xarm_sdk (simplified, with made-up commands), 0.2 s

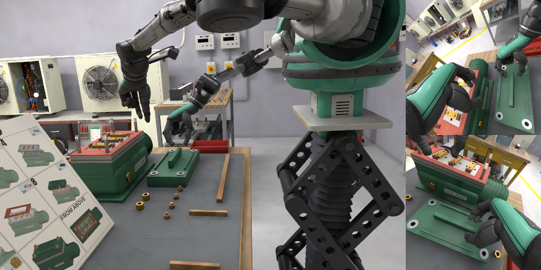R 445 -42 100, -1 36 -93, 100 -1 -2, 31, tips 15 23 124, 24 68 126, 6 70 125, -10 40 66, -21 39 60. L 510 69 215, -4 -13 -99, -56 82 -8, 32, tips 15 -24 125, 24 -71 126, 6 -71 125, -10 -41 66, -21 -39 60. Base. Camera 213 852 374, 16 -95 -27, -99 -15 -6
right.set_servo_cartesian([445.1, -42.2, 99.8, -179.0, -20.8, 89.2])
right.set_gripper_position(274)
right.move_thumb(14.8, 23.2, 124.2)
right.move_index(24.0, 67.9, 125.5)
right.move_middle(6.1, 70.4, 124.7)
right.move_ring(-10.0, 40.4, 65.6)
right.move_little(-21.5, 38.9, 59.7)
left.set_servo_cartesian([510.1, 68.9, 215.1, -175.1, -6.3, -146.4])
left.set_gripper_position(279)
left.move_thumb(14.9, -24.1, 124.5)
left.move_index(23.7, -70.5, 125.6)
left.move_middle(6.4, -70.8, 125.3)
left.move_ring(-9.6, -40.7, 65.9)
left.move_little(-21.5, -38.8, 59.7)
base.move(0.0, 0.0, 0.0)

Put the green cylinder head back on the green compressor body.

right.set_servo_cartesian([445.5, -42.4, 100.2, -179.0, -20.8, 89.2])
right.set_gripper_position(250)
right.move_thumb(14.8, 25.0, 124.2)
right.move_index(23.4, 67.2, 125.5)
right.move_middle(6.1, 68.4, 124.6)
right.move_ring(-10.0, 39.9, 66.1)
right.move_little(-21.0, 39.3, 59.2)
left.set_servo_cartesian([495.4, 66.0, 205.8, -175.1, -9.0, -137.4])
left.set_gripper_position(237)
left.move_thumb(14.9, -27.5, 124.0)
left.move_index(23.7, -67.2, 125.0)
left.move_middle(6.4, -68.4, 124.8)
left.move_ring(-9.6, -39.7, 65.9)
left.move_little(-21.1, -39.3, 59.3)
base.move(0.2, -0.1, 0.0)
